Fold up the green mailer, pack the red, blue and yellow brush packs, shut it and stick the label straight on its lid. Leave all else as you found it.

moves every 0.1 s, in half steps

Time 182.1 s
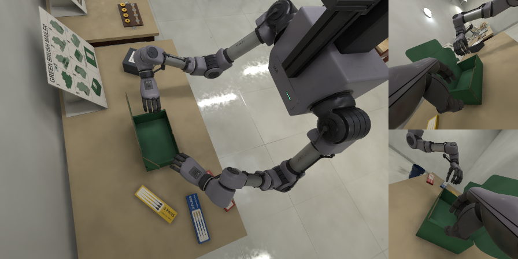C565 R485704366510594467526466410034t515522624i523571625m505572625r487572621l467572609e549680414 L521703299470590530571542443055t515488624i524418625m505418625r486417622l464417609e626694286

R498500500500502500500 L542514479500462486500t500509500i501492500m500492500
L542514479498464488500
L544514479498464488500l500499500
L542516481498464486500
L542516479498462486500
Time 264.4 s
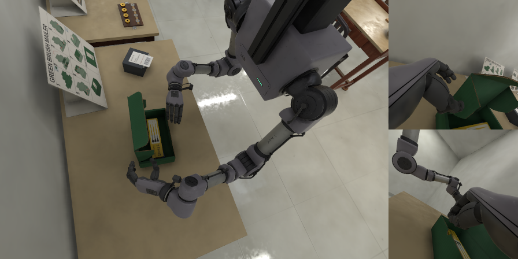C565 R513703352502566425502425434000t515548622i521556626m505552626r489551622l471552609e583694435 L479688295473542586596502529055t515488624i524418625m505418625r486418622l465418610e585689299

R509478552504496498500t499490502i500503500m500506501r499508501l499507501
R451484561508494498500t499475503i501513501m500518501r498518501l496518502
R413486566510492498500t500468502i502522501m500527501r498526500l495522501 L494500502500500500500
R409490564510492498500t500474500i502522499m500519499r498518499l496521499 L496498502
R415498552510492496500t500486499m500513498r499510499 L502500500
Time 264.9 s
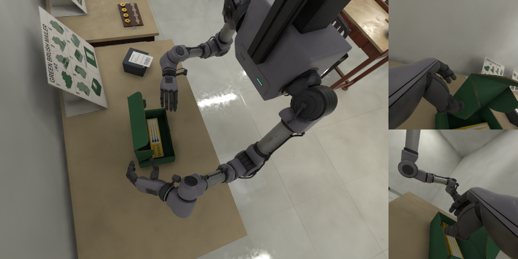C565 R503699367507571430504430429044t515517625i523576627m505576627r487576622l466576610e561689465 L478688295473542586596502529055t515488624i524418625m505418625r486418622l465418610e584689299

R421504542510492498500m500506499r499506500
R423508530510492498500t501499500i500501499
R426512521510494498500m500501500
R428514511510494498500
R430516505510494498500 L502496494
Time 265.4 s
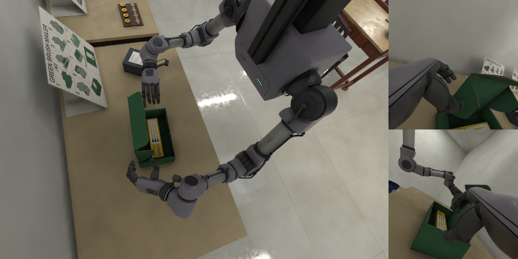C565 R483701375514576437508436424054t515512624i524581625m505581626r486581622l465581609e539685468 L479688295473542586596502529055t515488624i524418625m505418625r486418622l465418610e585689299

R430518501510494498500 L503472472502504498500
R428520497510494498500 L503444448502508498500
R424522493508494500500 L499422446502510498500
R422522490508494500500 L491414466504512498500
R416524494510496498500 L480420506506514498500
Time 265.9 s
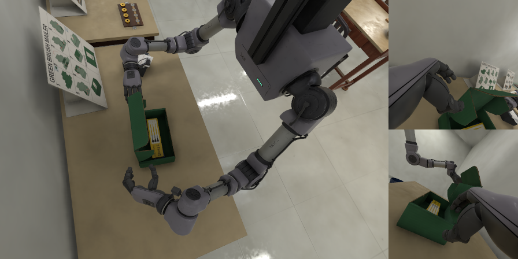C565 R464707375519580444511441420054t515512624i524581625m505581625r486581622l465581609e523685453 L479673286479541589597500523055t515488624i524418625m505418625r486418622l465418610e580682287

R410524490510496498500 L471428539504514498500
R419510474 L465446559504512498500
R435498455 L465462565504510498500
R451502439502500502500 L467476569504508498500
R465510427 L467480571502508498500
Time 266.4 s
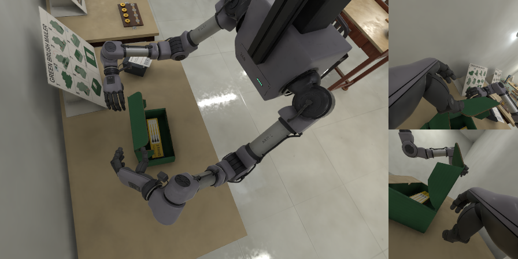C565 R446710366521582447512444418054t515512624i524581625m505581625r486581622l465581609e506679433 L471660300489538592599498513055t515488624i524418625m505418625r486418622l465418610e565678295

R490524422 L465486577502510498500
R519534426 L464494579504512498500
R535540431 L462506585504514498500
R535536437 L464514579504514496500
R527528443 L475510548
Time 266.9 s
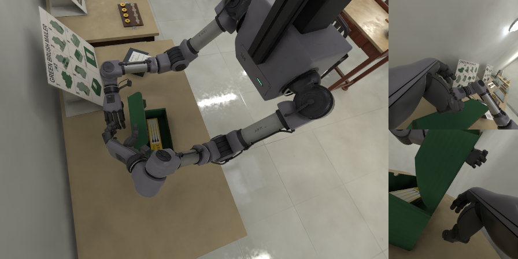C565 R449718347521583448512445418054t515512624i524581625m505581625r486581622l465581609e507679417 L462659321501535594600495501055t515488624i524418625m505418625r486418622l465418610e552675311

R525524446 L490504516
R527528437 L500500500500500500500
R527528437
R515516460
hold
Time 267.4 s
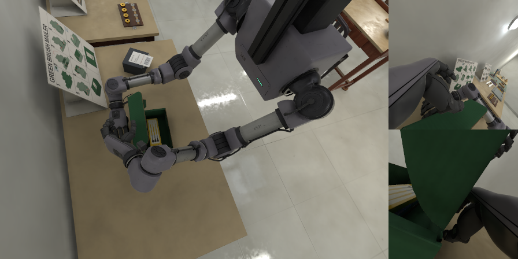C565 R455724333521583448513445418054t515512624i524581625m505581625r486581622l465581609e511679407 L461660323502534594600494500055t515488624i524418625m505418625r486418622l465418610e551675313

hold
hold
hold
hold
L500500498
L498498498
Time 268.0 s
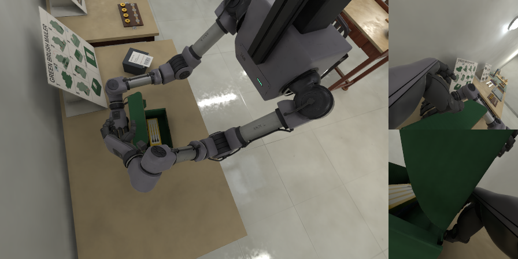C565 R455724333520583448513445418054t515512624i524581625m505581625r486581622l465581609e511679407 L461660323502534594600494500055t515488624i524418625m505418625r486418622l465418610e551675313

hold
L498498498
hold
hold
R508496500504498496500 L514522508500502500500
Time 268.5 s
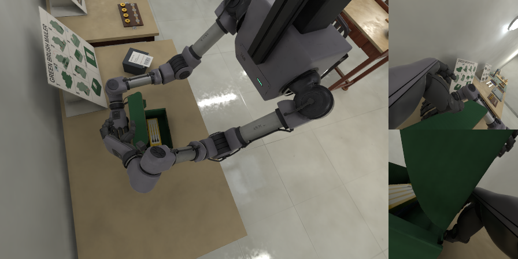C565 R455724333521583448512445417054t515512624i524581625m505581625r486581622l465581609e511679407 L460660323502534594600494500055t515488624i524418625m505418625r486418622l465418610e551674312

R516492500510496494500 L528542515
R524492502512496494500 L536546519500502502500
R522494504512496494500 L534536515500502506500
R512494500 L534532509498502508500
L532530507498502510500t499499500i500502500m500502500r500502500
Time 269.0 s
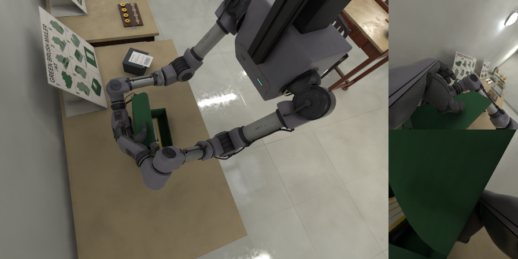C565 R459722334526586455512451414054t515512624i524581625m505581625r486581622l465581609e514681406 L469670326502535594600499498055t516488624i524418625m505418625r486418622l465418610e559682317

L532530507496500514500t499496500m500501500l500502500
L530532507496500516500t499490500i500505500m500502500
R500502502 L530534507496500518500t498500500i500501500m500501500
L530534507494500520500t498501500i500501500m500502500r500502500
L536534509493500528500t497500500i500501500m500501500r500503500l501503500
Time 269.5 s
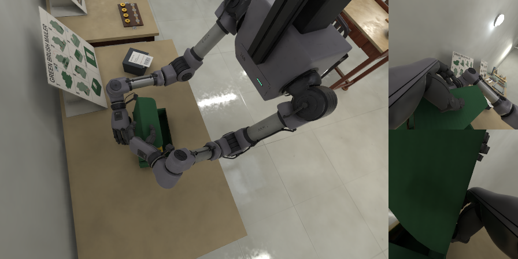C565 R459722334526586455512451414054t515512624i524581625m505581625r486581622l465581609e514681406 L477677328496539592599515498048t518484624i523422625m505420625r486421622l465420610e570688319

L542534509493500534500t497494500i500503500m500501500
L546534509493500536500t497487498i500506499m500502499
L548536511491500538500t497489498i500506499m500503499
L544538511491500540500t495507500i500498500m500502500
L538540509491500540500t494510501i500496501r500501500
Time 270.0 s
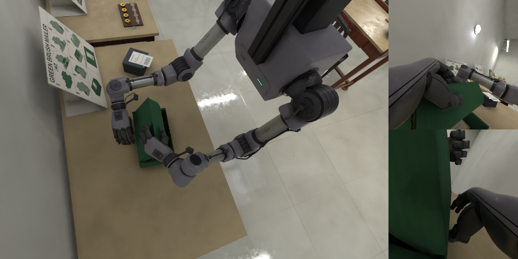C565 R459722334526586455512451414054t515512624i524581625m505581625r486581622l465581609e514681406 L488686330482542589588547495039t519478624i523425625m505423625r486422622l466422610e586694321

L534544509493500538500t493511501
L532544507493500538500t492507500
L528544505491500538500t493504500
L524544504491500536500
Ri500500501 L512530502494500524500t494501500
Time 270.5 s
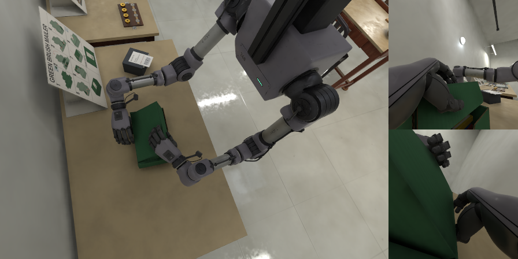C565 R459722334526586455512451414054t515512624i524581625m505581625r486581622l465581609e513681406 L495696332469541586569572491048t515487625i523423625m505423625r487423622l466422610e599696320

hold
Lt495499499
L498502498t495498499
R502500500 Lt495498499
L498502498500500502500t498498500i500502500m500501500r500501500
L498508498496498512500t500499500i500501500m500500501l500502500
L498516498494496522500t501491499i500504499m500502500
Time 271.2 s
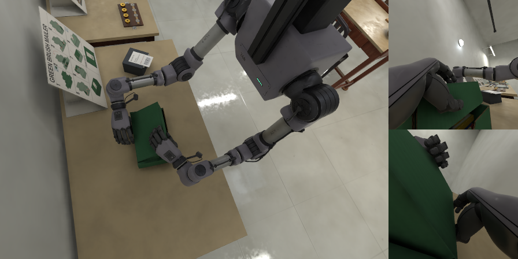C565 R459722334526586455512451414054t515512624i524581626m505581625r486581622l465581609e514681406 L495697332467540585565575490046t516485624i523424625m505424625r487424622l466423610e600696320

Rt500501500i500501499 L500524498494496524500t500482497i499508498m500504499
L504526500494498522500t499482497i499509499m500505499r500501500
L508528504494500522500t497502501i500497501m500500501
L510526504496500520500t496506501i500496501m500498501
L506516504498500514500t496507501i500496501
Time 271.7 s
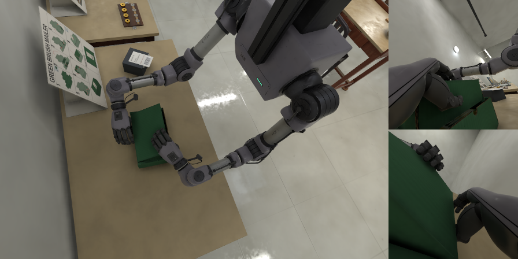C565 R459722334526586455512451414054t515513624i524581625m505581625r486581622l465581609e514681406 L497703332458537583550586487038t517479624i523426625m505426626r487425622l466424610e601696318

L502506502t496505500
Lt495503500i500500499
Li500501500
Rt501501501i500501501 L498502500502500498500t497499500i500502500m500501500r500502500
L502502500504500486500t499496499m500502499l500502500
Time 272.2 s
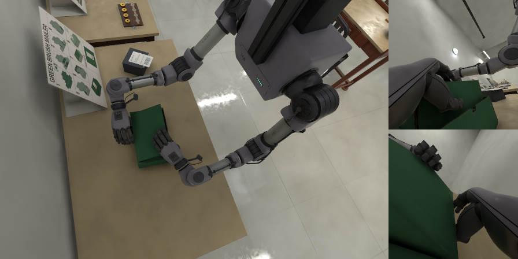C565 R459722334526586455512451414054t515513624i524581625m505581625r486581622l465581609e514681406 L498704332457536583548587487043t516483625i523425626m505425626r487425622l466424610e601696318

L508502500505500474500t499489498i500505499m500504499
Rt501500500 L512500500509498468500t500483497i499507498m500505499
L512500500509498466500t499488498i500505499m500503499r500505500l501506500
L512496502509498466500t499494500m500503500r500502499l501507500
L512494502509500466500t498501501i500500501l500499500
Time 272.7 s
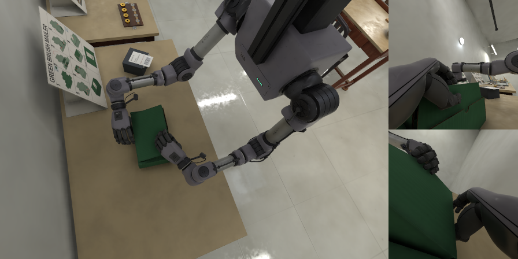C565 R459722334526586455512451414054t515513625i524582626m505581625r486581622l465581609e514681406 L501703332467541585570571493026t516471623i522432624m505430624r487427622l467427610e606697321

L514500504509500466500m500502501r500502499l500499500
Ri500499500 L516508504509500466500t499504500i500497500m500498500r500499500l500499500
L514518504506500476500t500507500i500496500m500497500l500502500
L510524504504500488500i500496500m500496500
Lr500499500
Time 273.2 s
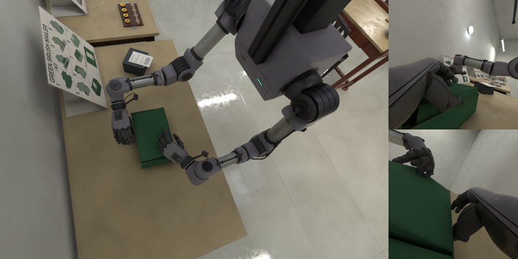C565 R459722334526586455512451414053t516513625i524581626m505581625r486581622l465581609e514681406 L504706333477542588585553497035t515478624i523428625m505428625r487427621l466424610e608697323

L502506502l501504499
hold
L502504500
L504512500
L508518502
L506514502l501503500
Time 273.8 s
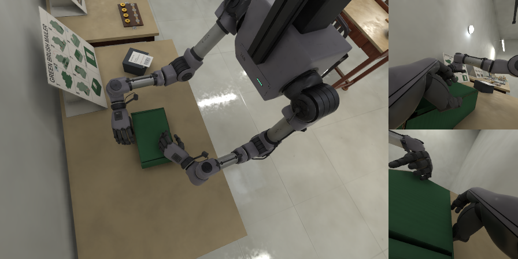C565 R459722334526586455512451414053t516513625i524581626m505581625r486581622l465581609e514681406 L505708334477542588585553497038t515479624i523427625m505426625r487426621l466426609e609697323

hold
L500502500500500498500l501503501
hold
Ll500502501
hold
L502498502l500501500
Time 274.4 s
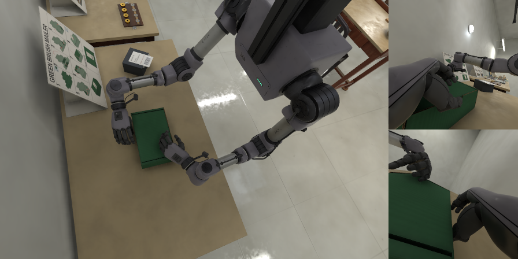C565 R459722334526586455512451414053t516513625i524581626m505581625r486581622l465581609e514681406 L505709333477542588585553497038t515479624i523427625m505426625r487426621l466427610e609697323

L504488502
R494498502 L504480502
R474488505 L504476502l500499500
R460472511 L508472500l500498500
R464442523 L518456490
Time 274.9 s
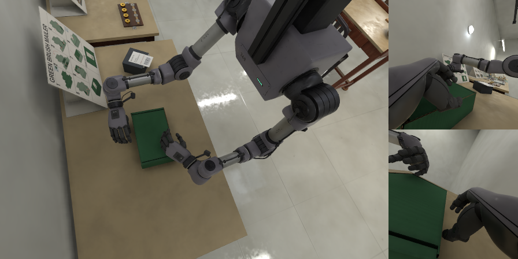C565 R455719335526586455513451414053t516513625i524581626m505581625r486581622l465581609e510678406 L507704334477542588585552497038t515479624i523427625m505426625r487426621l466427610e611697324

R483424532 L528444479
R491414538 L534436475
R491416538 L532436477
R487412538 L530436477
R491424532 L528444479
